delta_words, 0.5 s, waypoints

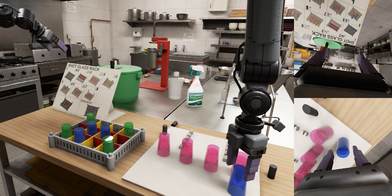R 278 363 489, 0 100 0, 31 0 -95, 61. L -475 91 1095, 30 64 71, -92 0 38, 94. Base. Camera 1307, 1 31 95, 100 -3 0

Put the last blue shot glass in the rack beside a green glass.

R left 1 down 18 tipaway 0 close 33 L right 0 B500500500
